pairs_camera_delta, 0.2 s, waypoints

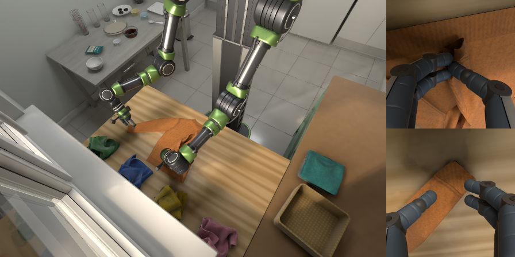R -377 -23 1202, 6 53 85, -79 -49 37, 36, tips 0 -27 145, 12 26 147, -12 26 147. L -128 183 1077, -8 38 92, -68 -70 23, 0, tips 0 5 142, 12 -6 144, -12 -6 144. Base. Camera 1833, -7 -53 -85

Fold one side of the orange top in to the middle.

R: position x=+0 y=+0 z=+0 grip=+1 thumb thumb_x=+0 thumb_y=+0 thumb_z=+0 index index_x=+0 index_y=+0 index_z=+0 middle middle_x=+0 middle_y=+0 middle_z=+0 | L: position x=+0 y=+0 z=+0 rotation rx=-0.1 ry=+0.0 rz=+0.0 thumb thumb_x=+0 thumb_y=-4 thumb_z=-1 index index_x=+0 index_y=+4 index_z=-1 middle middle_x=+0 middle_y=+3 middle_z=-2 | base forward=+0 left=+0 turn_left=+0.0
